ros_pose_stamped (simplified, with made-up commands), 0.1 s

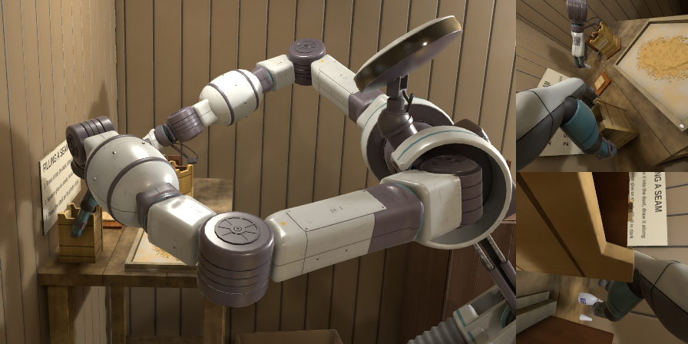R 886 -389 921, 58 -51 -64, 66 75 0, 37, tips 21 29 153, 30 87 155, 6 87 154. L 858 58 938, 35 0 -94, -1 100 -1, 84, tips 22 -4 154, 30 -107 154, 6 -109 154. Base. Camera 446 1395 1444, 2 -96 -27, -100 -3 4
right_pose: {position: {x: 0.8863, y: -0.3887, z: 0.9209}, orientation: {x: 0.320, y: 0.847, z: -0.148, w: 0.398}}
right_gripper: {position: 0.0373}
right_thumb: {thumb_x: 0.0214, thumb_y: 0.0293, thumb_z: 0.1532}
right_index: {index_x: 0.0297, index_y: 0.0873, index_z: 0.1547}
right_middle: {middle_x: 0.0060, middle_y: 0.0868, middle_z: 0.1545}
left_pose: {position: {x: 0.8585, y: 0.0582, z: 0.9381}, orientation: {x: -0.008, y: 0.984, z: -0.003, w: 0.176}}
left_gripper: {position: 0.0836}
left_thumb: {thumb_x: 0.0217, thumb_y: -0.0041, thumb_z: 0.1536}
left_index: {index_x: 0.0297, index_y: -0.1071, index_z: 0.1543}
left_middle: {middle_x: 0.0060, middle_y: -0.1091, middle_z: 0.1544}
base: {forward: 0.0000, left: 0.0000, turn_left: 0.000}

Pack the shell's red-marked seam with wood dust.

right_pose: {position: {x: 0.8864, y: -0.3887, z: 0.9209}, orientation: {x: 0.320, y: 0.847, z: -0.148, w: 0.397}}
right_gripper: {position: 0.0375}
right_thumb: {thumb_x: 0.0215, thumb_y: 0.0289, thumb_z: 0.1533}
right_index: {index_x: 0.0296, index_y: 0.0871, index_z: 0.1539}
left_pose: {position: {x: 0.8595, y: 0.0585, z: 0.9281}, orientation: {x: -0.008, y: 0.984, z: -0.003, w: 0.177}}
left_gripper: {position: 0.0761}
left_thumb: {thumb_x: 0.0217, thumb_y: -0.0071, thumb_z: 0.1536}
left_index: {index_x: 0.0297, index_y: -0.1011, index_z: 0.1543}
left_middle: {middle_x: 0.0060, middle_y: -0.1041, middle_z: 0.1544}
base: {forward: 0.0001, left: 0.0001, turn_left: 0.000}
